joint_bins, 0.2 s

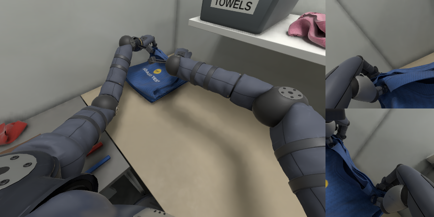R joints 89 -9 -94 60 20 -65 86, 720 152 150, 56 4 -83, 83 5 56, 3, tips 17 33 125, 21 52 126, 2 49 125, -12 44 120, -27 87 110. L joints 59 20 -5 56 40 -47 -23, 822 336 148, 56 -10 -82, -81 14 -57, 4, tips 17 -37 125, 23 -57 127, 4 -54 126, -12 -46 121, -28 -49 110. Torso joints 580. Base. Head 20 49. Camera 124 27 489, 62 23 -75, 34 -94 0

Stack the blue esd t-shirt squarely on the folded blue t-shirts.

124 126 127 119 125 132 129 1 128 128 128 128 128 128 128 128 128 128 128 128 128 128 128 130 124 127 117 126 138 126 0 128 128 128 128 128 128 128 128 128 128 128 128 128 128 128 128 128 128 128 128 128
